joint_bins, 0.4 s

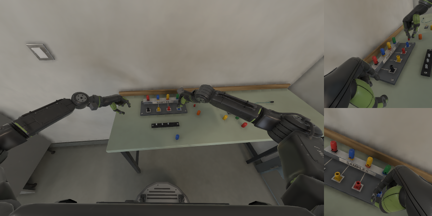R joints 66 41 -76 98 49 -56 64, 560 -101 85, -2 31 -95, 100 6 0, 0, tips 15 37 124, 16 56 126, 6 44 67, -10 42 59, -22 40 53. L joints 57 62 -71 91 121 -35 -32, 520 219 94, 0 -45 -89, -77 57 -29, 22, tips 15 -21 124, 15 -73 125, 6 -44 74, -10 -40 66, -21 -39 60. Torso joints 473. Base. Camera 102 2 579, 66 1 -75, 1 -100 0

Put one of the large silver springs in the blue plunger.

126 120 128 96 144 147 96 0 128 128 128 128 128 128 128 128 128 128 128 128 128 128 128 128 128 128 129 128 128 128 59 128 128 128 128 128 128 128 128 128 128 128 128 128 128 128 128 128 128 128
